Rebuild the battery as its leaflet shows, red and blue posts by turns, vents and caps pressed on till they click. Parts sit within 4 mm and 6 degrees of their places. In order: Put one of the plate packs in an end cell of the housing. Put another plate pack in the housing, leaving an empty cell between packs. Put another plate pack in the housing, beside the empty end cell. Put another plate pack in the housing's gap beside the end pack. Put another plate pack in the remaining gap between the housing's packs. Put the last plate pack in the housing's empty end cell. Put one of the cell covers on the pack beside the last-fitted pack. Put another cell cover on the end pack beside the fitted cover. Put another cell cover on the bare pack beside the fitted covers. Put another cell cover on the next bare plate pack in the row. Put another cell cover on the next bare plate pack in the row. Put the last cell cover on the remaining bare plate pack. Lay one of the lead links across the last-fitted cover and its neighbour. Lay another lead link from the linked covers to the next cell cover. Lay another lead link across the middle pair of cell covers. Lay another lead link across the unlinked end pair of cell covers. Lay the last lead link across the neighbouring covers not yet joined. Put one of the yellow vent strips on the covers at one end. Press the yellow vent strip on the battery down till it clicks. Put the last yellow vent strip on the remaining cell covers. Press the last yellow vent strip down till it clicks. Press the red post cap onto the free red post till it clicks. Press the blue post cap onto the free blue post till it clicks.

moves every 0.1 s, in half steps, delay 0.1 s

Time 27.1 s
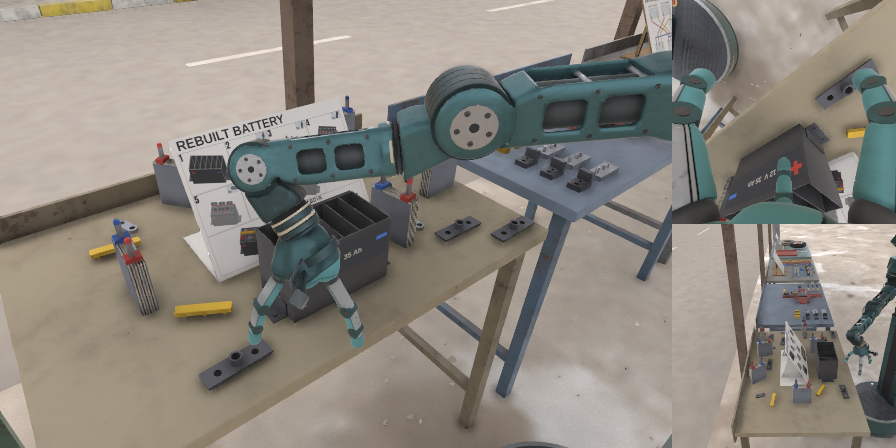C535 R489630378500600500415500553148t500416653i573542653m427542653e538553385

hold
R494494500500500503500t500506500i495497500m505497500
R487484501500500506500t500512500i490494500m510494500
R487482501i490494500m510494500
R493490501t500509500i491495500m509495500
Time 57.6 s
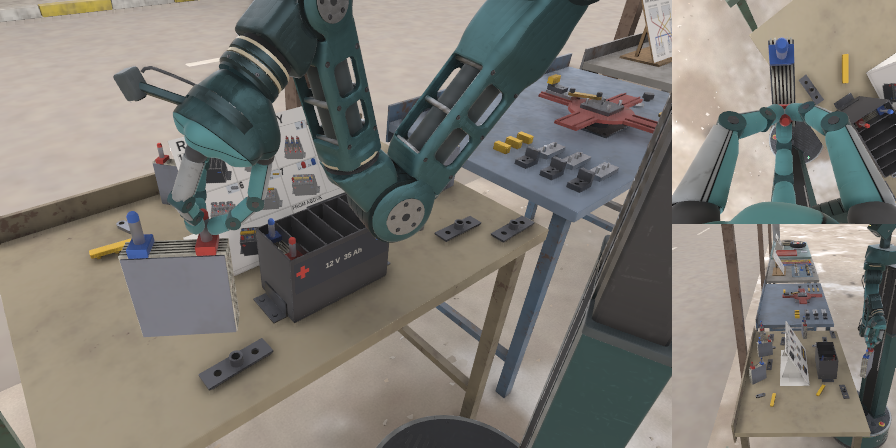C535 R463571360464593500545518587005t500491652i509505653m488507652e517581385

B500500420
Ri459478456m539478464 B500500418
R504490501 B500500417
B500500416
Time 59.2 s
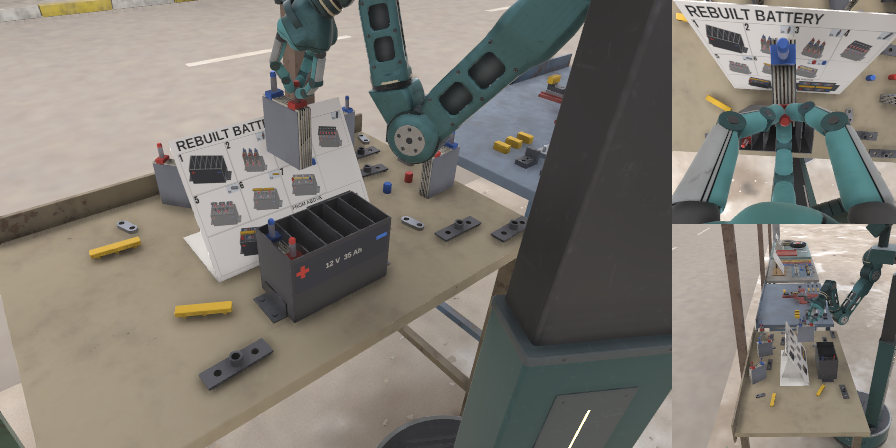C535 R483571464477593528597518519005t500491652i509505653m488507652e535581437

Ri459478455 B500500470
Ri459478455 B500500478
R501492496i459478455m539478465 B500500486
Ri459478455 B500500493
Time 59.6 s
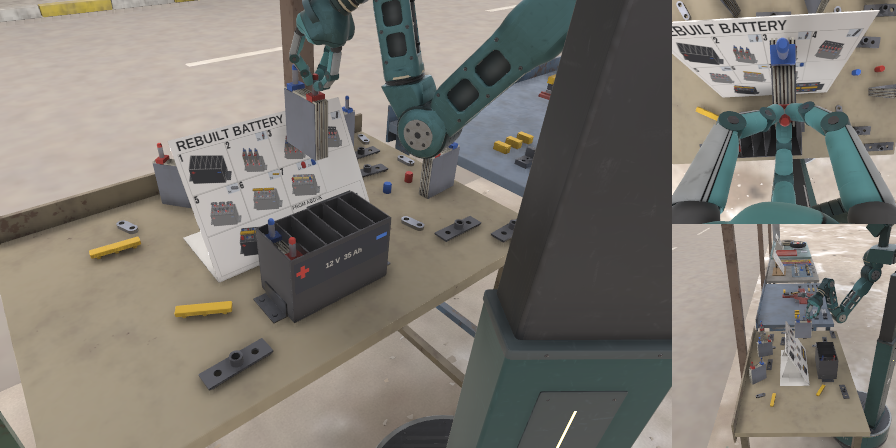C535 R490571473480593530598518509005t500491652i509505653m488507652e540581441

R501492496i459478455 B494500498
R501492496502498502500i459478455 B481500500
Ri459478455 B465500501
Ri459478455 B453500501
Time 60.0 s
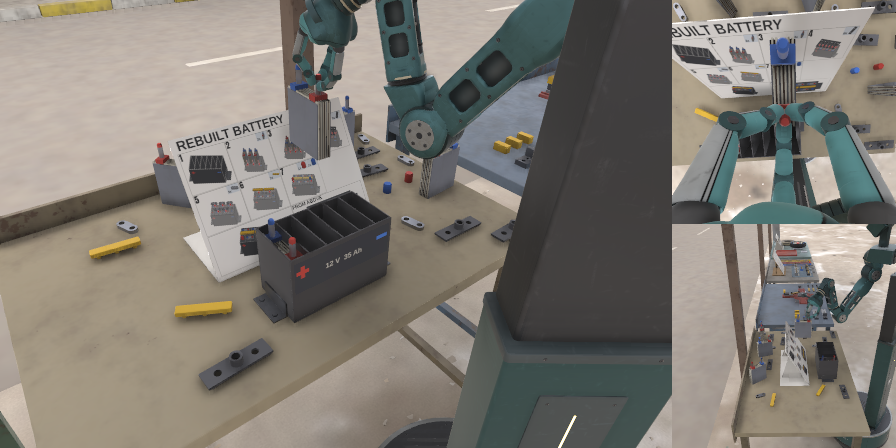C535 R491571472480593530598518508005t500491652i509505653m488507652e540581438

Ri459478455m539478465 B445500501
Ri459478455m539478465 B442500501
Ri459478455m539478465 B445500500
Ri459478454m539478465 B454500500
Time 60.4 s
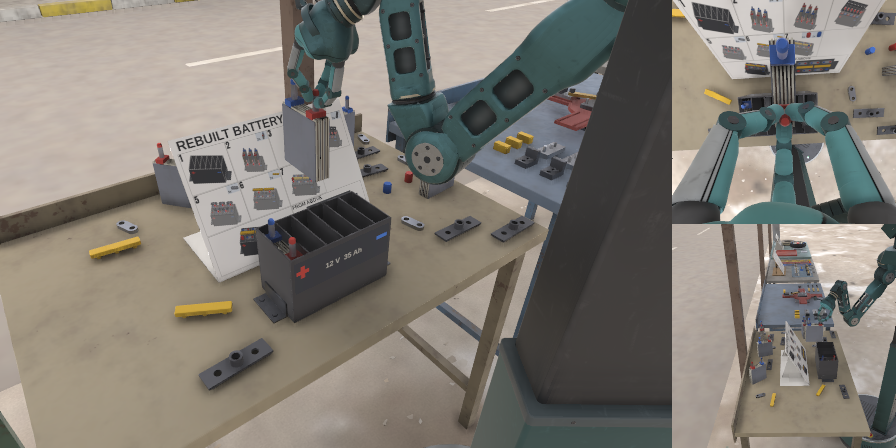C535 R490571447480593530598518509005t500491652i509505653m488507652e540581416

Ri459478454m539478465 B466500500
Ri459478454m539478465 B481500500
Ri459478454m539478465
Ri459478454m539478465
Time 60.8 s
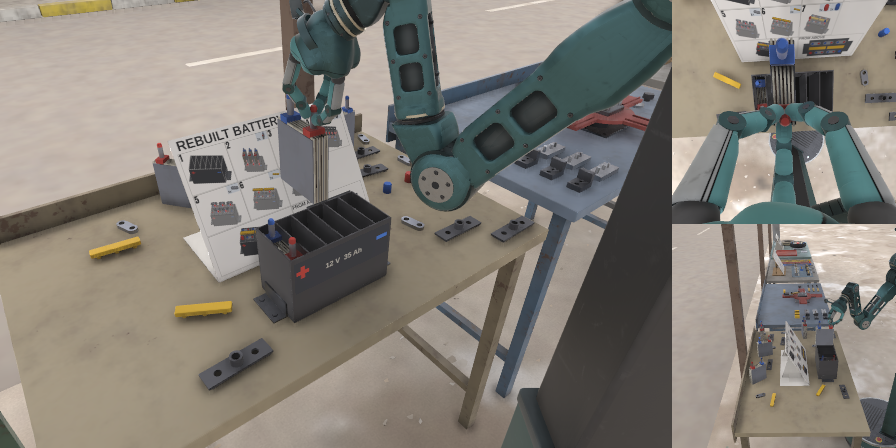C535 R490571431480593531598518509005t500491652i509505653m488507652e540581401

Ri459478454m539478465
Ri459478454m539478465
Ri459478454m539478465
Ri459478454
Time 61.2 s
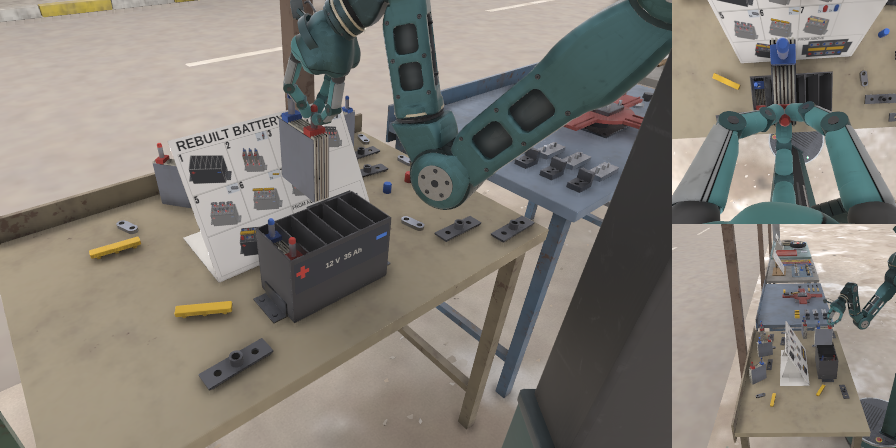C535 R490571433480593530598518509005t500491652i509505653m488507652e540581401

Rt499533475i459478454
Rt499533475i459478454
Rt499533475i459478454
Ri459478454
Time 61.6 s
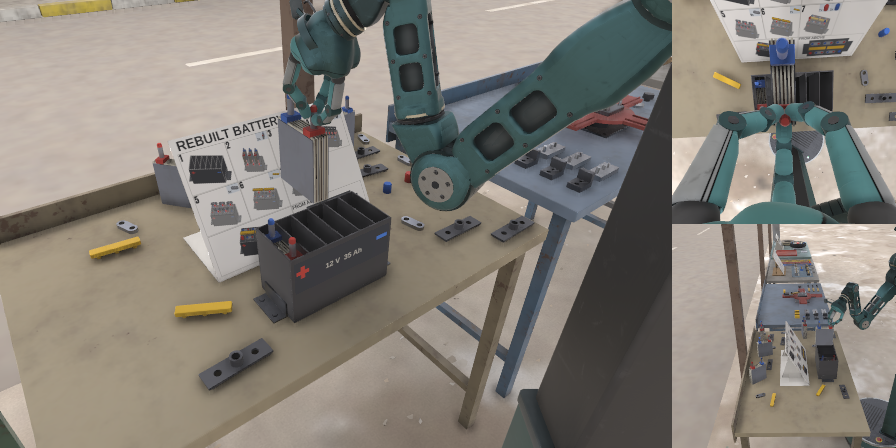C535 R490571432480593530598518509005t500491652i509505653m488507652e540581401

R503498495i459478454m539478466
R505506493i459478454m539478466
R508516490t499533475i459478454m539478466
R516524487t499533475i458478454m539478466
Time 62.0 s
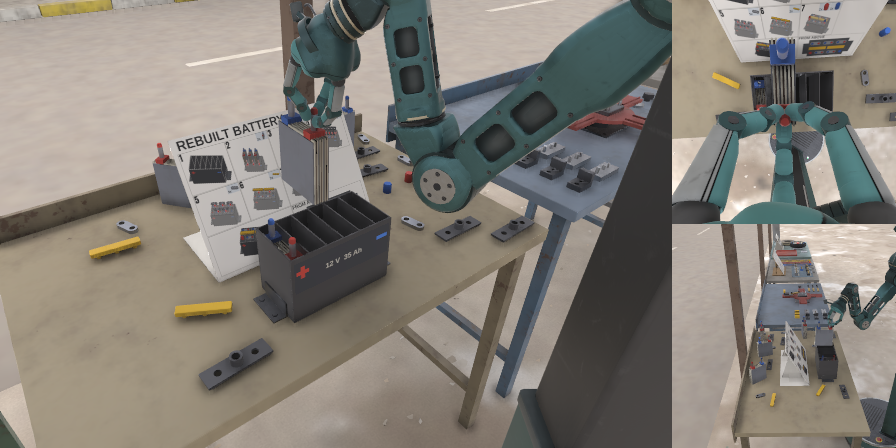C535 R490572432480593530598518509005t500491652i509505653m488507652e541582400

R523526483502498502500i458478453m539478465
R525526483t499533475i458478454m539478466
R523520484502498502500i458478453
R518514487i458478453
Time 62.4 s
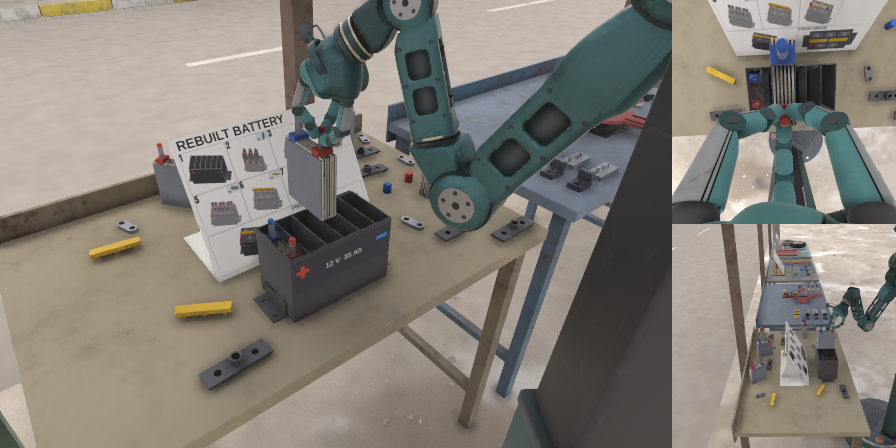C535 R494580430480593530598518510005t500491652i509505653m488507652e548587395

R511508492i458478453
R505506495i458478453
R502506498t499533475i458478453m539478466
R502504498t499533475i458478453m539478466
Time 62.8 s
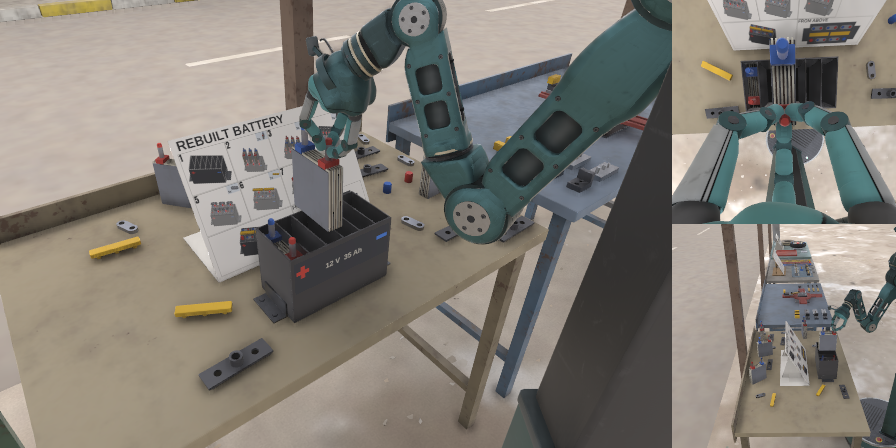C535 R496583428480593530598518510005t500491652i509505653m488507652e552589392

R504500497t499533475i458478453m539478466
R504498497t499533475i458478453m539478466
Rt499533475i458479453m539478466
Rt499533475i458479453m539478466
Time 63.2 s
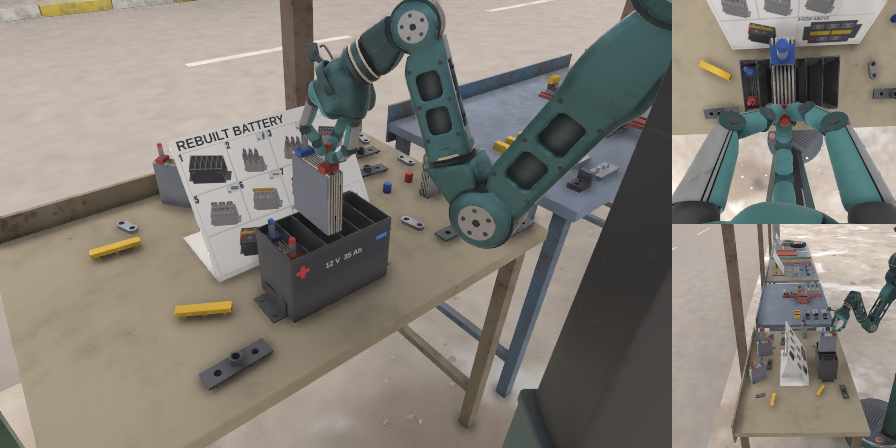C535 R496585428480593530598518510005t500491652i509505653m488507652e553590391

Rt499533475i458479453m539478466
Rt499533475i458479453m539478466
R502492498503498504500t499533475i458479453m539478466
Rt499533475i458479453m539478466
R504492497t499533475i458479453m539478466
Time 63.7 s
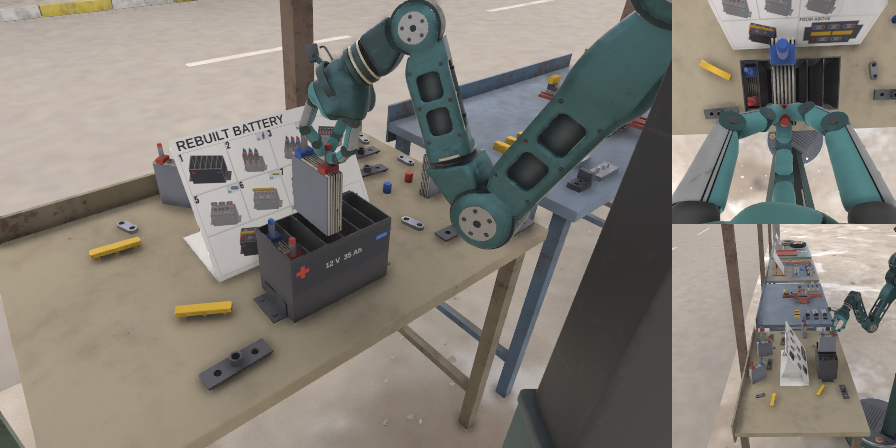C535 R496586428479593530598518511005t500491652i509505653m488507652e554590391

Rt499533474i458479452m539479466
Rt499533474i458479452
Rt499533474i458479452
R503492495t499533475i458479453
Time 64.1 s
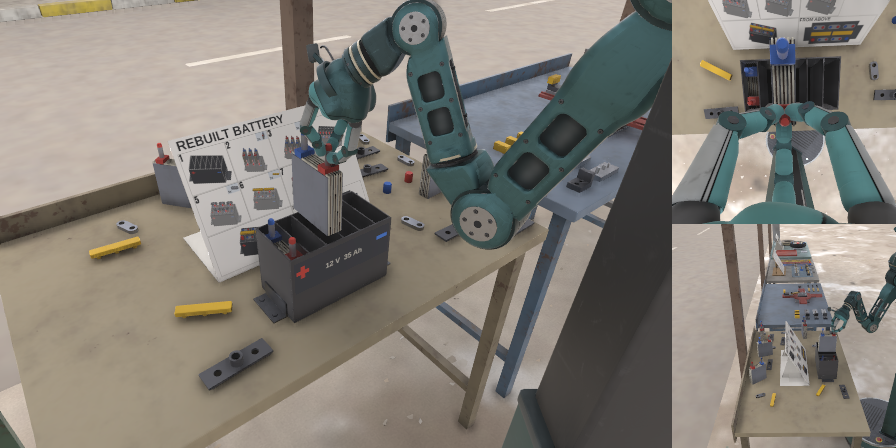C535 R496586428479593530598518511005t500491652i509505652m488507652e554590391

Rt499533475i458479453
Rt499533475i458479453
Rt499533474i458479452m539479466
Rt499533474i458479452m538479466
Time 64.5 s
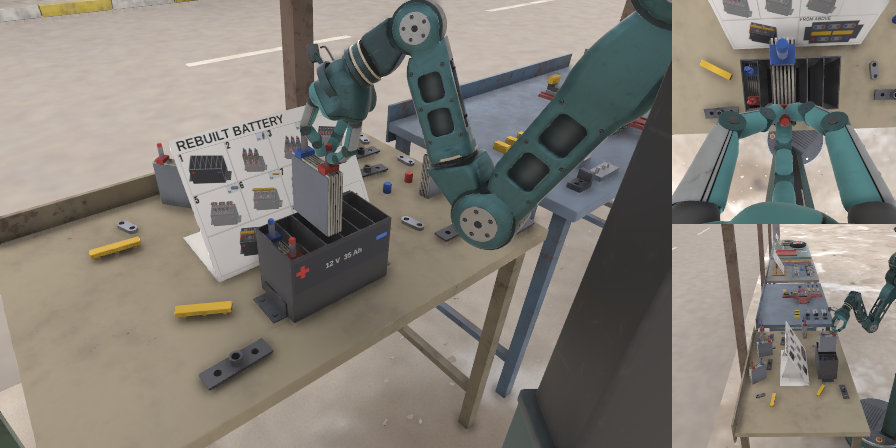C535 R496586428479593530598518511005t500491652i509505652m488507652e554590391

Rt499533475i458479453m538479467
R502500498t499533475i458479453m538479467
R502508498t499533475i458479453m538479467
R502514498t499533474i458479452m539479466
R504516497t499533475i458479452m538479467
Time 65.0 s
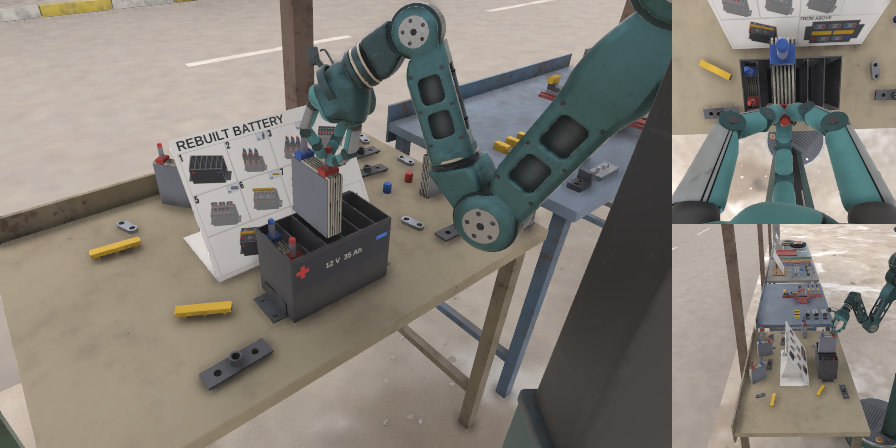C535 R496587428479593530598518511005t500491652i509505652m488507652e555591390

R504514497t499533475i458479452m538479467
R504510497t499533475i458479452m538479467
R502502498t499533475i458479452m538479467
Rt499533475i458479452m538479467
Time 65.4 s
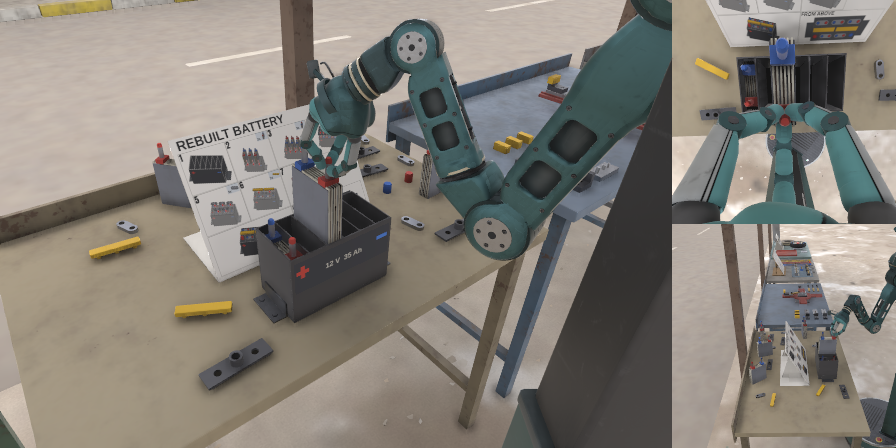C535 R496592428479593530598518511005t500491652i509505652m488507652e559593387

Rt499533475i458479452m538479467
R504492497t499533475i458479452m538479467
R504494497t499533475i458479452m538479467
R504508497t499533475i458479452m538479467
R502526498t499533475i458479452m538479467
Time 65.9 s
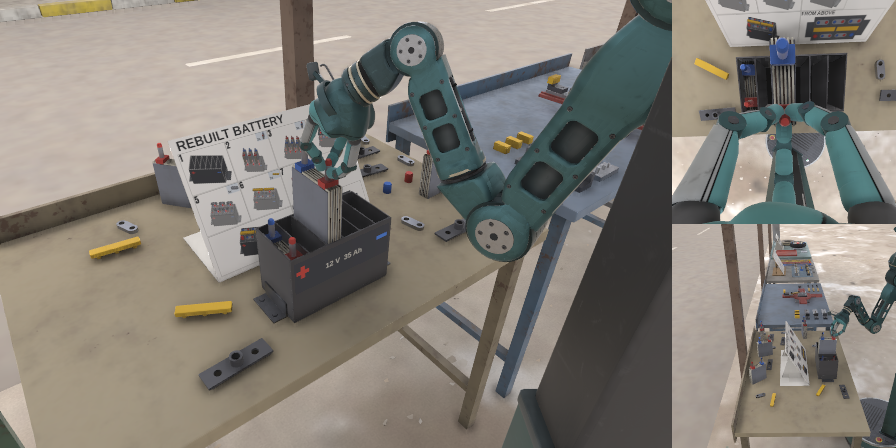C535 R496592428479593530598518511005t500491652i509505652m488507652e559593387

R502542498t499533475i458479452m538479467
R502554498t499533475i458479452m538479467
R504560497t499533475i458479452m538479467
R504560497t499533475i458479452m539479467
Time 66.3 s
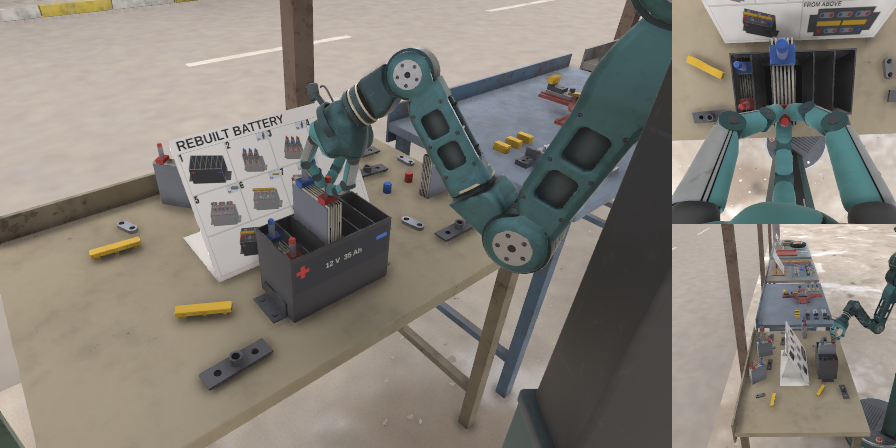C535 R496602428479593529598518511005t500491652i509505652m488507652e565595382

R502562498t499533475i458479452m538479467
R502560498t499533475i458479452m538479467
R504550497t499533475i458479452m538479467
R502536498t499533475i458479452m538479467
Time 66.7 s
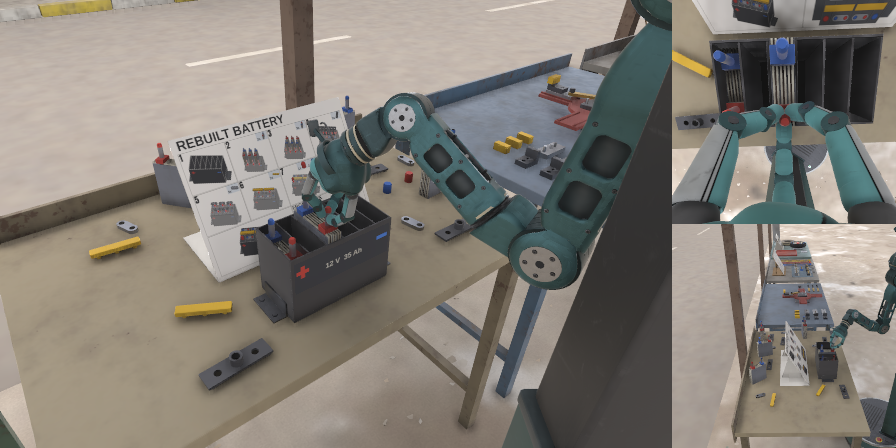C535 R496618428479593529598518511005t500491652i509505652m488507652e572597377

R502522498t499532475i458479452m538479467
R502510498t499533475i458479452m538479467
Rt499533475i458479452m538479467
Rt499533475i458479452
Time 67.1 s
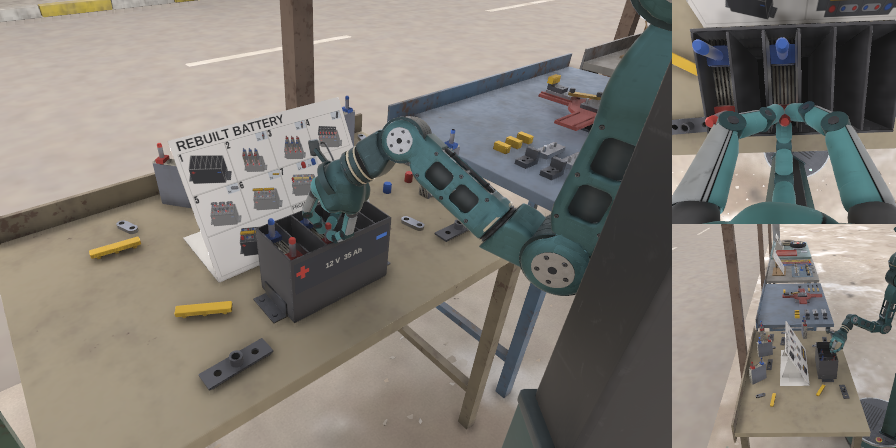C535 R496625428479593530598518511005t500491652i509505652m488507652e575597375

Rt499533475i458479452
R502496500t499533475i458479452
R502502500500500500500t499526483i464482467m531483478
Rt500509495i486493491m511494494
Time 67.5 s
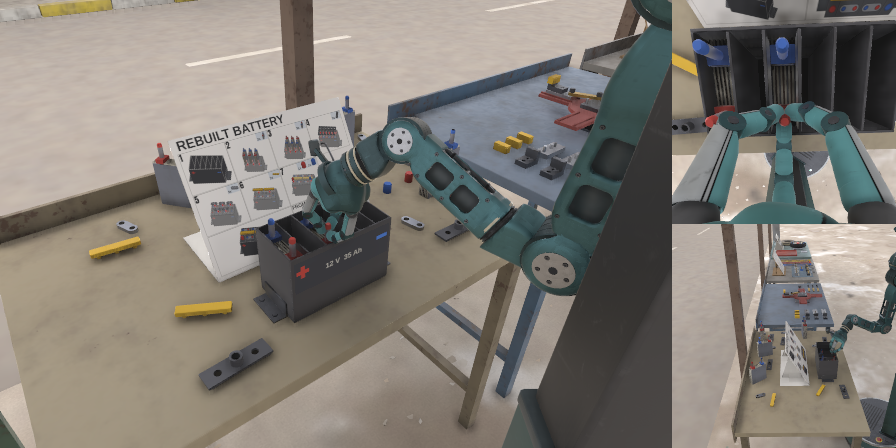C535 R496625428479593530598518511005t500491652i509505652m488507652e575597375

Rt500499500i501500500m500500501
Rt500499500m499501500
Rt500499500i501501500m498501500
Rt500499499i501501499m498501499
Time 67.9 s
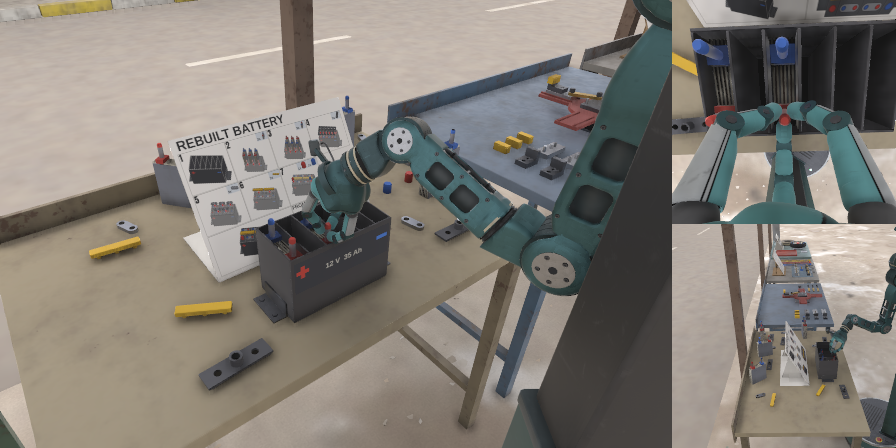C535 R496625428479593530598518511010t500488653i511507653m487508653e575597375

Rt500494499i505503499m495503500
Rt500493499i505503499m494503500
Ri504502500m493504501
Rt500498500
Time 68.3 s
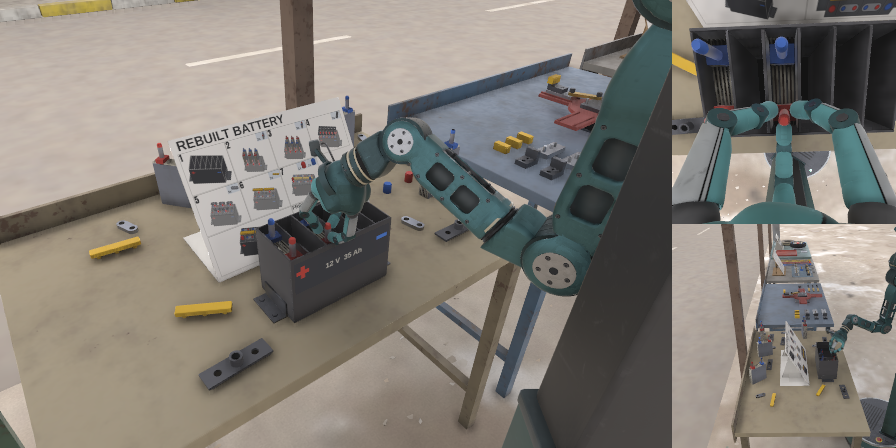C535 R496625428479593530598518511018t500482652i515509652m485508651e575597375

R500498500m493504502
R500488500
R502474500m493504503
R502454500m497502502
